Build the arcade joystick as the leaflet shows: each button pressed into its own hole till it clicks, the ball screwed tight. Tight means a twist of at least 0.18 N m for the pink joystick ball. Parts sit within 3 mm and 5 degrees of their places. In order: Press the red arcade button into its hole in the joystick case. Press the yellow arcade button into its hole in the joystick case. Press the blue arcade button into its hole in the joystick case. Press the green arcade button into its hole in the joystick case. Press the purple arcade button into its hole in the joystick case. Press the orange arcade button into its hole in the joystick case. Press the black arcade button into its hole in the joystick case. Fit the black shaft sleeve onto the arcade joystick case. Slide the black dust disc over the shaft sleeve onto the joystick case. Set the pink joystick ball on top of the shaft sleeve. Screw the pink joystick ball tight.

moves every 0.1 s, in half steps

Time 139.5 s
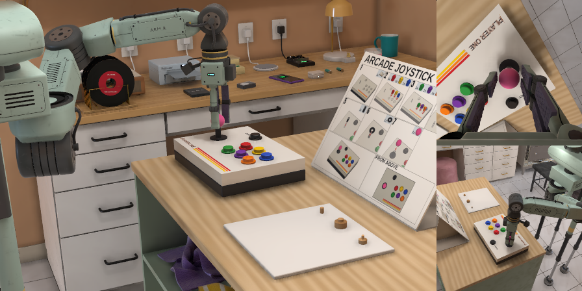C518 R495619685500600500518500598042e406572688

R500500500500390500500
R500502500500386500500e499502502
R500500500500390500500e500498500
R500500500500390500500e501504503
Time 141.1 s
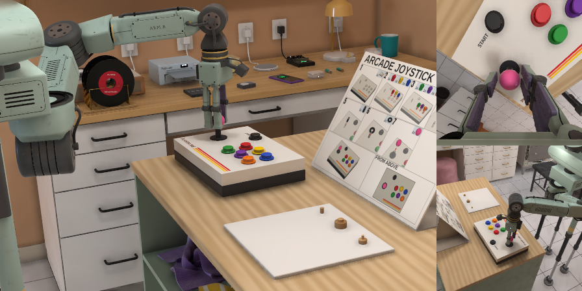C518 R495619685500600500454500411042e406569687

R500500500500500500460
R500500500500500500460
R500500500500500500460
R500500500500502500462
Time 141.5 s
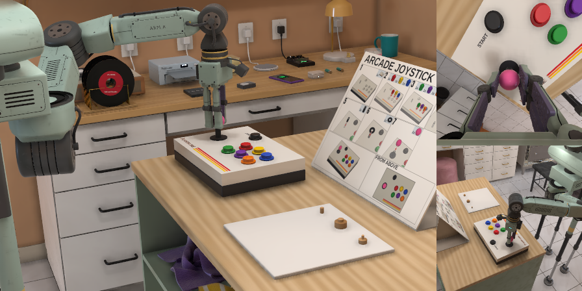C518 R495619685500600500454500411033e406569687

hold
hold
hold
hold
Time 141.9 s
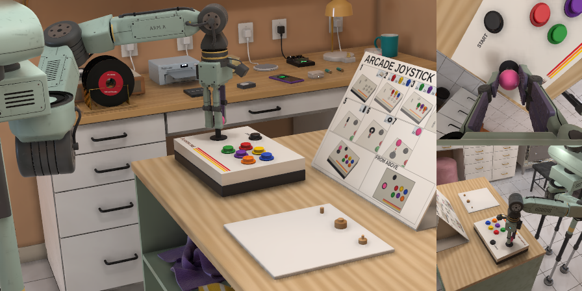C518 R495619685500600500454500411032e406569687

R500500500500506500500
R500500500500544500500
R500500500500586500500
R501500503500608500500e508534514
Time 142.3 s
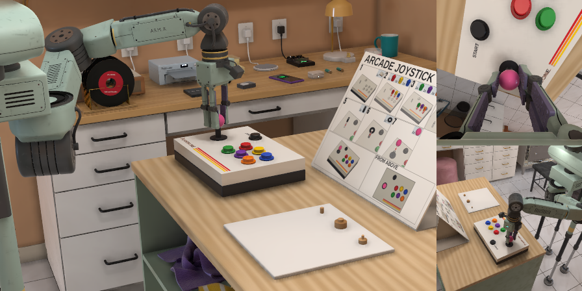C518 R495619685500600500429500430032e406573689

R501500503500612500500
R501500503501610498500
R501500503501610498500e510532511
R503500502500612500500e506520506
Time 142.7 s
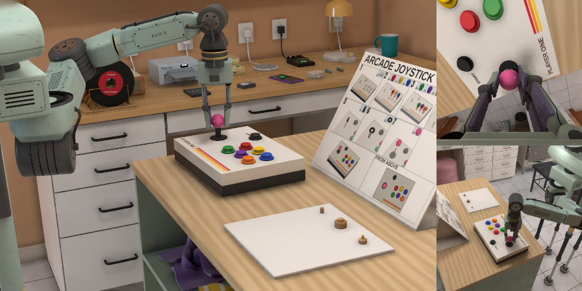C518 R495619685500600500400500504032e408580691

R503500502500610500500e500500500
R503500502501612498500e502502501
R503500502501610498500e498498499
R503500502501614498500e498498499
